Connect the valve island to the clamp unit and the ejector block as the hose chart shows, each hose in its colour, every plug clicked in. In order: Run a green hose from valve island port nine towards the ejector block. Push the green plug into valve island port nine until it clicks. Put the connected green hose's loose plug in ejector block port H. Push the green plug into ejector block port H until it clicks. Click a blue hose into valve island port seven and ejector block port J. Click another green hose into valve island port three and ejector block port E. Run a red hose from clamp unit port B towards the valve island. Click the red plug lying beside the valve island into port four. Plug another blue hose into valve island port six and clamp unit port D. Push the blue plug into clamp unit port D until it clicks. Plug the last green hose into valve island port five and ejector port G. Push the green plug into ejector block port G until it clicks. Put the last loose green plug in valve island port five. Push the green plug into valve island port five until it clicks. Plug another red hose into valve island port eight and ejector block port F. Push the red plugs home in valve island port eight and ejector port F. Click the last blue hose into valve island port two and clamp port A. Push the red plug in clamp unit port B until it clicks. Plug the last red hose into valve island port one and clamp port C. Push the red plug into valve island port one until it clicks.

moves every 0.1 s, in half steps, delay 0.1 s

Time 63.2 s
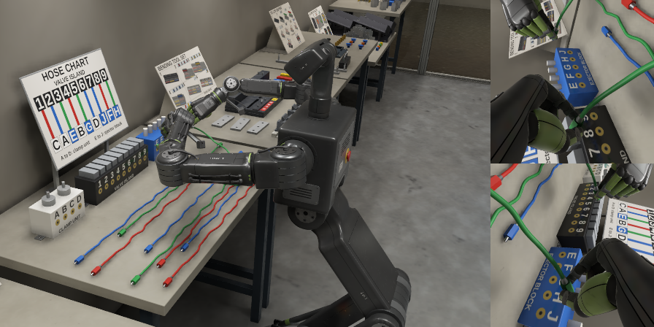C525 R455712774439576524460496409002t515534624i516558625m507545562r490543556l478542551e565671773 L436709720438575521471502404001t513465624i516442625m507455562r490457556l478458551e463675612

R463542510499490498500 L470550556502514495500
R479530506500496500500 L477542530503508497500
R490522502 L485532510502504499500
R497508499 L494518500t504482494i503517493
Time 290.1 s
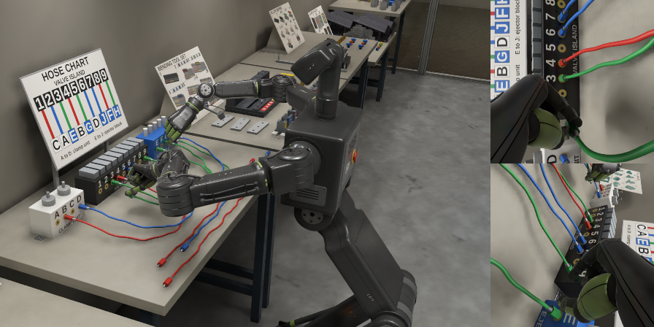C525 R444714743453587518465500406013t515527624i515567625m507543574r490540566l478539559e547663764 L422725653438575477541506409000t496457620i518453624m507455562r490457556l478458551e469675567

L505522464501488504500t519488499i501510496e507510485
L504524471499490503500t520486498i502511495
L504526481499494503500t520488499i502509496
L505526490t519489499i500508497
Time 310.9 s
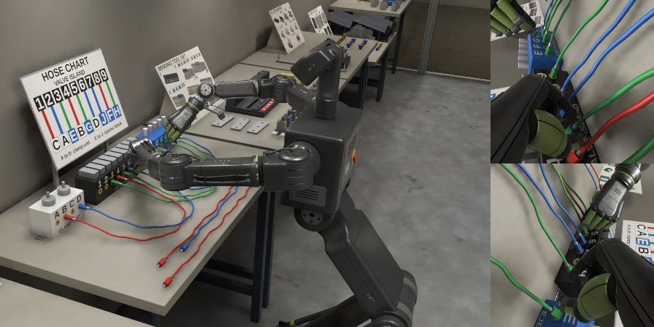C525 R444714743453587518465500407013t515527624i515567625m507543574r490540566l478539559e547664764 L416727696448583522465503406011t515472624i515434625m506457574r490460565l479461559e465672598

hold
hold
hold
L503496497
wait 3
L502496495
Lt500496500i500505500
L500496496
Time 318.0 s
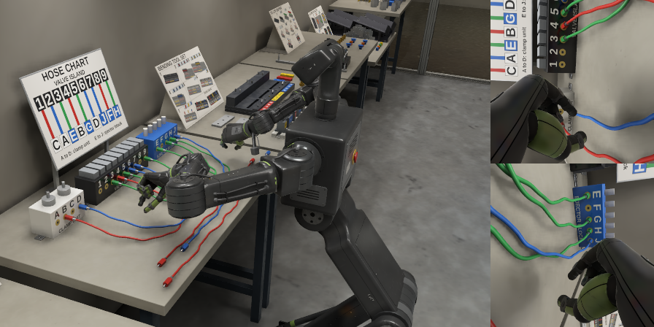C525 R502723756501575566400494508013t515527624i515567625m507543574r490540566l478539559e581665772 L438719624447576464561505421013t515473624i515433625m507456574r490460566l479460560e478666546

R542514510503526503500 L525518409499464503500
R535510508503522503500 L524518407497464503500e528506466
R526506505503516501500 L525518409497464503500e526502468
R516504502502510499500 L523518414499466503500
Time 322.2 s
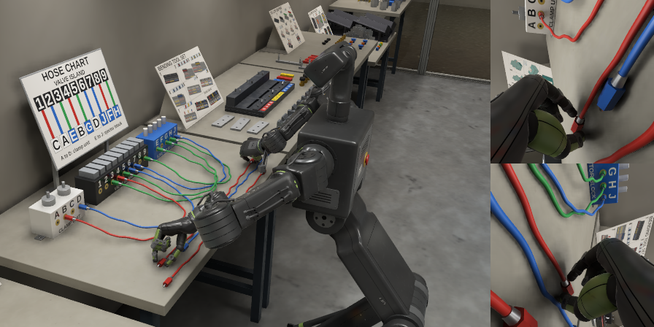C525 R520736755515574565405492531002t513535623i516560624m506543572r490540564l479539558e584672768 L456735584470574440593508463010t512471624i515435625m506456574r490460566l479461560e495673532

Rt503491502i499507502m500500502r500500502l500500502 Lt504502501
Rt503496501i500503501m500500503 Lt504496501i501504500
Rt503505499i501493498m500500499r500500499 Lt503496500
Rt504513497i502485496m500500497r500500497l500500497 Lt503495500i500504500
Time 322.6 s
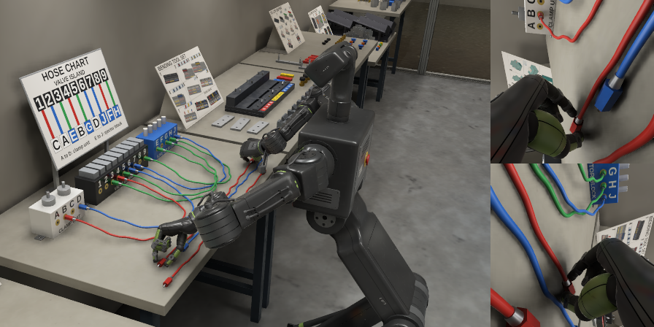C525 R520736755515574565405492531006t512533623i516565625m507543574r490540565l479539559e584672768 L456735584470574440593508463008t511470624i515436625m506456574r490460566l479461560e495673532

Rt504515496i502485495l501500497 Lt504494500i500504500
Rm500500497r500500497 Li500504500
Rt504514496i502488496m500500497r500500497l501501498 Lt504495500i501505500
Rm500500497l501501498 Lt504498500i501506500
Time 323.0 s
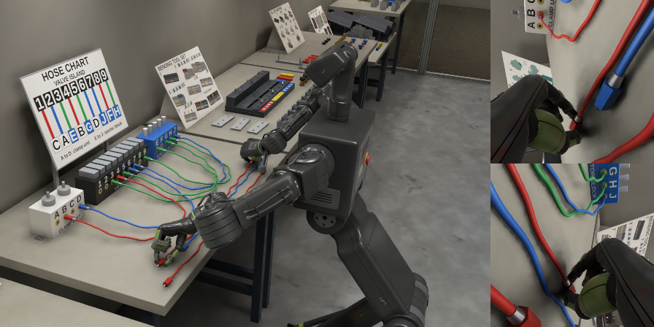C525 R520736755515574565405492531001t512536623i516559624m507543570r490540562l479539556e584672768 L456736583470574440593508463003t511466625i515439626m506456574r490460566l479461560e495673532

Rm500500497r500500497l500500498 Lt504493498i501506498r500500499
Ri502487496m500500497r500501497l500500498 Lt504487496i502512496m500500497r500500497l500499498
Lt505481493i503517492l501500497
Rm500500497r500501498l500501498 Li503517493m500500497r500500497
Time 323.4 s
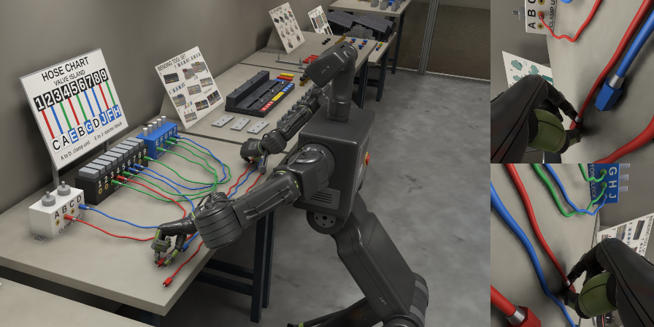C525 R520736755515574565405492531000t512536623i516559624m507544566r490540559l479540553e584672768 L456735583469574440593508463001t512465624i516441626m506456573r490460565l479461558e495673532

Li503518493m500500497r500500497l501499497
Lm500500497r500500497l501500497
Rt504514495m500501499r499501499l500501499
Lt504483495m500500497r500500497l500500498
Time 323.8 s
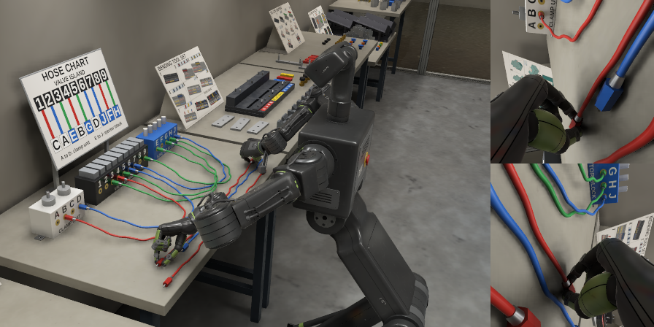C525 R520736755515574565405492531000t512536623i516559624m507544564r490541557l478541552e584672768 L456736583469574440593509463000t512464624i516441625m507456569r490460561l479461555e495673532

R500500500t504516494i502486494m500501499 L502502499t504481493i503520492m500500497l500500498
R498490501t505518493i503484493r500502499 L500488500t504480493i504521492m500500497r500499497
R494476502t505519493i503483493 L495472504t504479492i504522491m500500497l500499498
R490458502500496500500t503513496i501488496 L492448514500504500500t504482494i503519493m500500497
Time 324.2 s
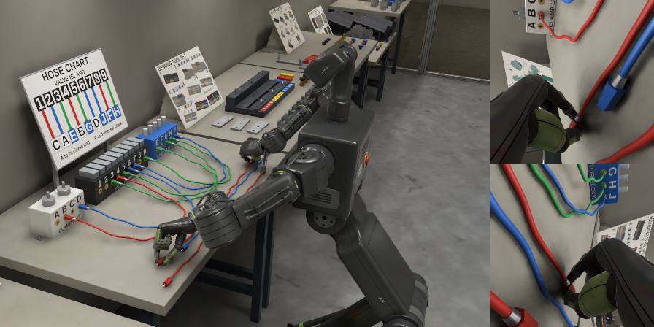C525 R519734755515574565405492531001t513536623i517559624m507545563r490543556l478542551e585671768 L455733584470574440593508463000t512464624i517441626m507456565r491459558l479460552e496672532

R487444501502494499500t503507498i500494498 L493432526498510501500t503489497i500512496r499499499
R485432499502486499500 L498424546498520501500t504491498i501510497m500499498r499499499l500499499e487472511
R481428496504478500500i501493498 L505426564497528503500t504490497e477472524
R479430495504474500500t502508498 L507428574495532504500r500499499
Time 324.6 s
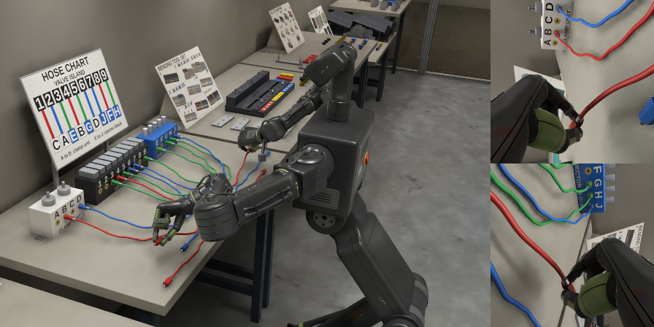C525 R515721755509573568403492521002t514536623i516560625m507545563r490543556l478542551e589666769 L454718593461573444587508451001t512465624i516441626m507455563r490459557l478459551e493667534

R478434493504470499500 L508430576494532502500r500498499l500499500
R479434495504470500500t501509498i501491498 L508430578496534501500
R480432493504470500500t501511497i501489497 L508428578497534503500
R480432493504470500500t502513496i502487496 L508428576497534503500t503488496i502511496e477462535
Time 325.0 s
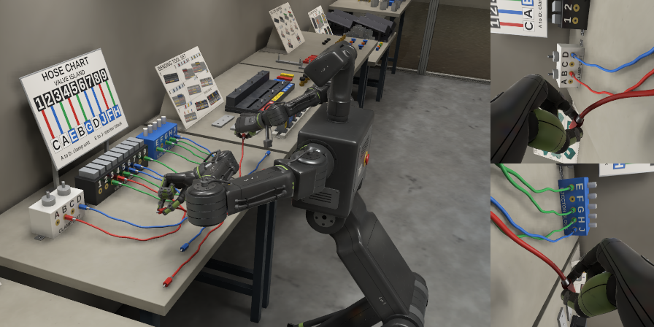C525 R510707754494571570400492499001t513536624i516560625m507545563r490543556l478542551e596662769 L455703611447570453572508431001t512465624i516441626m507455562r490457556l478458551e487661541

R480434493506468498500t503515494i503485494 L508428576497534503500t503486495i502513495
R479436495504468499500t503517493i503483493 L507430574497534503500t503488496i502511496
R477438496504470500500t503519492i503481492 L507432579496534501500t503486496i502513496
R475446497504470500500t503519493 L502442583496534501500t504484495i503515495
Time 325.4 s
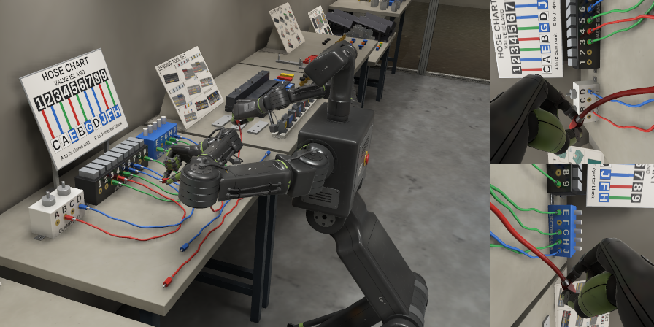C525 R504693753478568569403493476001t513536623i516559625m507545563r490543556l478542551e601660768 L455689628435568466552506415001t512465624i516442625m507455562r490457556l478458551e482653549

R471454496504470499500 L498456589498536501500t504482494i503517493e484472542
R467464498501470497500e504490499 L493476593497536499500t504480493i503519492
R463474497501468497500 L487494595499534498500t504478492i502521491
R457486499501468497500 L483514594501530497500
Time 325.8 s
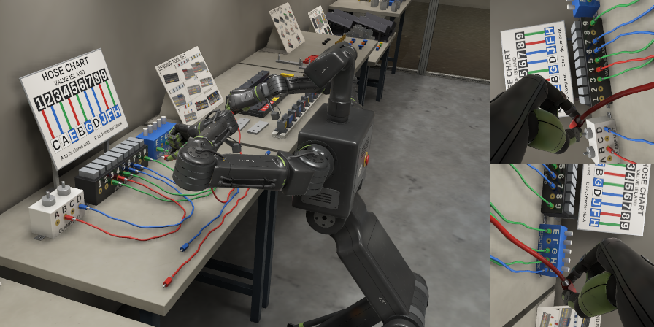C525 R496685753464568564411495454001t513536623i516559625m507545563r490543556l478542551e602658768 L453683649429568482528504404001t511464624i518442625m507455562r490457556l478458551e478649560

R453500501499470498500 L479530591500528496500t506478492
R448514503497470499500 L477540590500528496500t507478492i503520491
R442528505497468497500 L476544588500526496500
R438540505498468494500 L475544587502526495500e487522556
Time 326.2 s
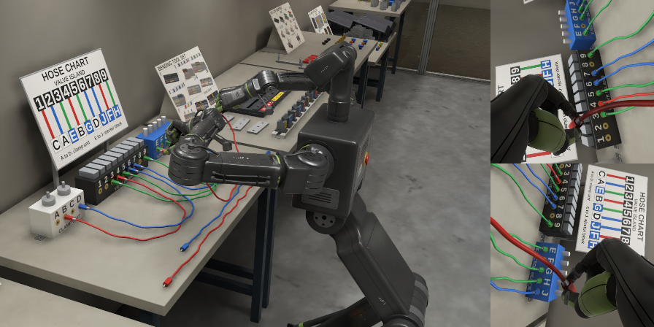C525 R484689753452570553424496435001t513536623i516559625m507545563r490543556l478542551e596657769 L448691670429570495509502400001t510465624i516443625m507455562r490457556l478458551e474654573

R436548505498470494500 L475544587502526495500e490520557
R433550504497470497500 L475544587500526496500e492522563
R433550504497468497500 L478546588500526496500e495524564
R434548506496468495500 L478546588502526495500
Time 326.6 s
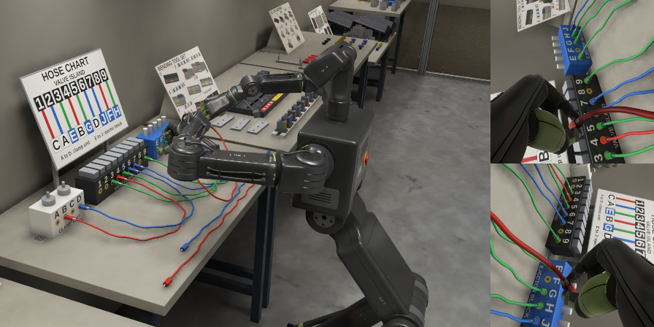C525 R469700754444573539440497420001t513536623i516559625m507545563r490543556l478542551e583658768 L443700690432573509490502401001t510465624i516443625m507455562r490457556l478458551e472658586

R432548507496470495500 L475546587502526495500t508478492
R434548506499470496500 L475544585500526496500
R438550505499470496500t502516494i503485494 L474544583500524496500
R449546502497478497500t502518493i503483493 L476546571500520496500
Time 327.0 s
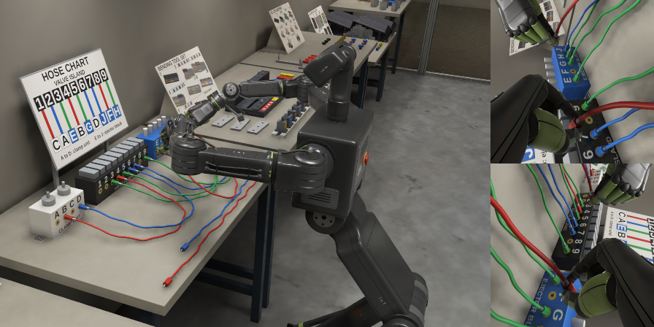C525 R454711756440576525458497409001t513536623i516559625m507545563r490543556l478542551e566666765 L438710710438576521471503404001t511465624i516443625m507455562r490457556l478458551e474662604

R463542504497486499500t502519493i503482493 L478546554501516497500
R477530502t503516494i502485494 L482540531
R489520500t503509497i501491497 L486532509
R497508497t503507498i501493498 L495516498t507480493i503516493
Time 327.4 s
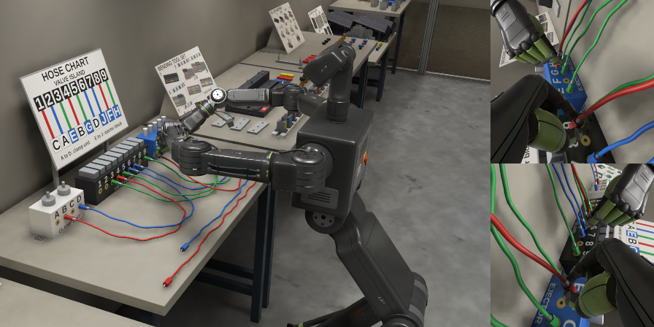C525 R448719757439577520464495407001t511536623i516559625m507545563r490543556l478542551e558672761 L434719718441577525465504407001t512465624i516443625m507455562r490457556l478458551e477670614

L500504496t506487496i501510496
Rt503508498 Lt505489497i500508497
hold
hold
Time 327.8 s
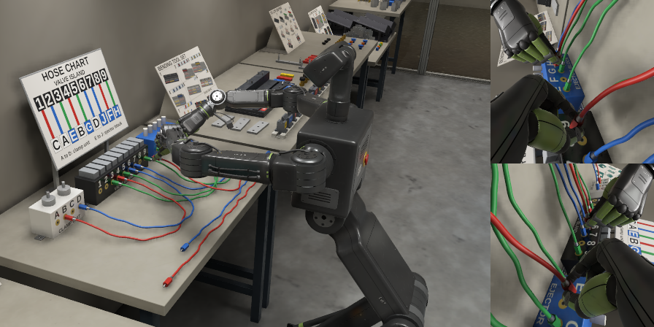C525 R448720757439577520464496407002t512535624i516559625m507545563r490543556l478542551e558672761 L433719718441576526465504407002t514465624i516441625m507455562r490457556l478458551e477670614

hold
R501496497
R500494496 L504498494
hold
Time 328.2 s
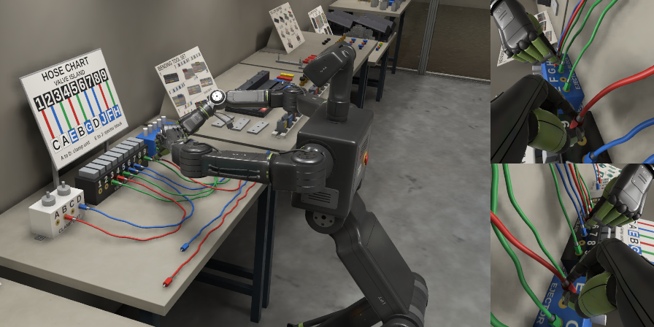C525 R448720757439577520464496407002t512535624i516559625m507545563r490543556l478542551e557672761 L434720718441576526465504407002t514465625i516441625m507455562r490457556l478458551e477670614

hold
L501496497500502500500t501488496
hold
hold
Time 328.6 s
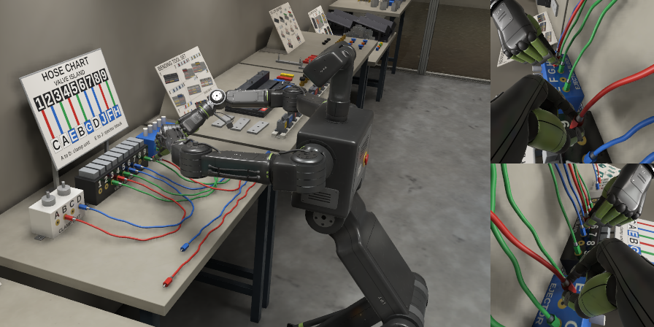C525 R448719757439577520464496407002t512535624i516559625m507545563r490543556l478542551e557672761 L433720718441576526464504407002t514465624i516441625m507455562r490457556l478458551e477671614

hold
hold
B502500500
B510500500
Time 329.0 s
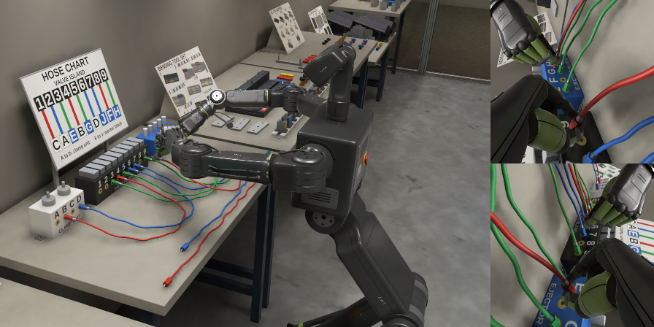C525 R448719757439577520464496407002t512535624i516559625m507545563r490543556l478542551e557672761 L433719718441576526464504407001t513465624i516441625m507455562r490457556l478458551e477671614

B519500500
B523500500
Lt502489497i502510497 B517500500
hold
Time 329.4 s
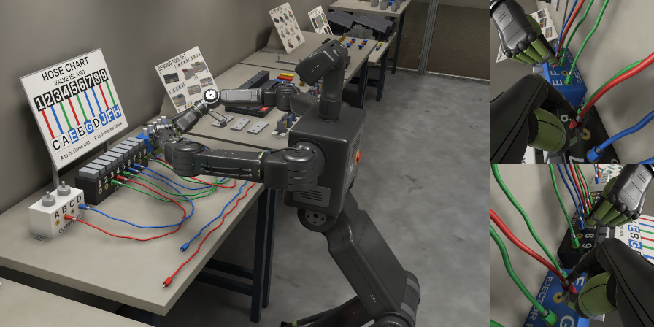C525 R439721760439577520464496407002t512535624i516559625m507545563r490543556l478542551e549672764 L425721721442577526464504407001t513465624i516441625m507455562r490457556l478458551e470671617

R513488495
hold
hold
hold
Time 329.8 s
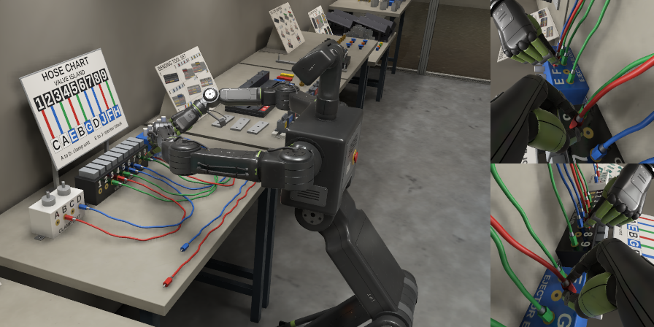C525 R442719759438576520464496407002t512535624i516559625m507545563r490543556l478542551e550672764 L427719721441576526464504407001t513465624i516441625m507455562r490457556l478458551e469670616

hold
Lt501490497
hold
hold
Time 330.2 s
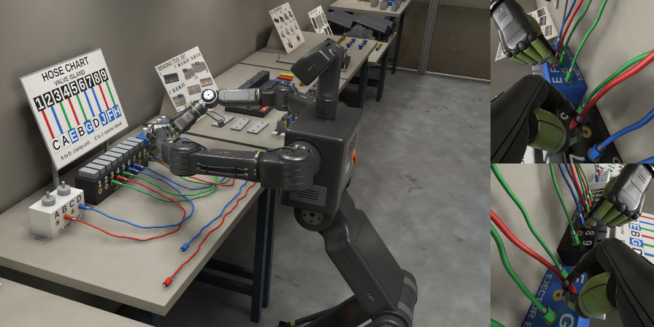C525 R440720760439577520464496407002t512535624i516559625m507545563r490543556l478542551e550672764 L426720721441577526464504407001t513465624i516441625m507455562r490457556l478458551e469671617

hold
hold
hold
hold
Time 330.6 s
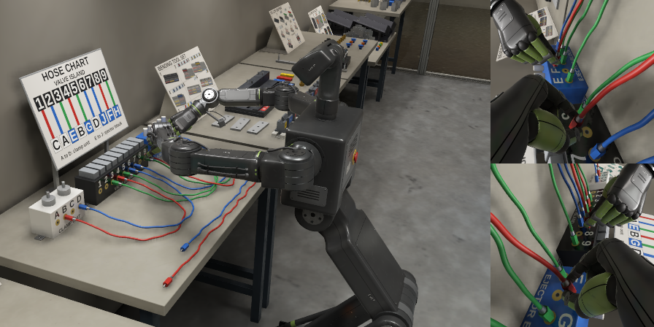C525 R440720760439577520464496407002t512535624i516559625m507545563r490543556l478542551e550672764 L426720721441576526464504407001t512465624i516441625m507455562r490457556l478458551e469671617

hold
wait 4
R501498497 L501498497
R501504497499502498500 L501504497499496498500
R501510497499506496500 L501510497499494496500
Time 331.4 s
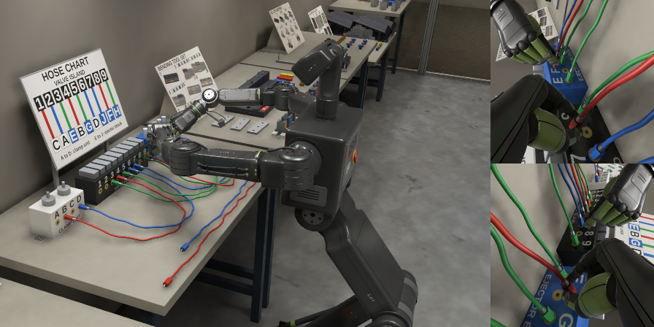C525 R440720760439577520464496407002t512535624i516559625m507545563r490543556l478542551e550672764 L426720721441577526464504407001t512465624i516441625m507455562r490457556l478458551e470671617

R499520498498508494500 L497518499499492496500
R499526498497508493500 L496524500498490494500
R499524498498506494500 L497524499499492496500
R497516499 L497518499499496498500
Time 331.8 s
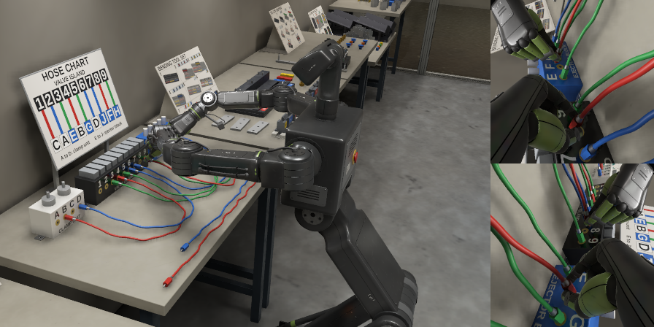C525 R440725760444580522459496409002t512535624i516559625m507545563r490543556l478542551e548674763 L425725721443579521470504405001t512465624i516441625m507455562r490457556l478458551e471673620

R496508500 L495508498
R492500501 L494502500
R492496501t501508498 L492498501
R492496501 L492496501
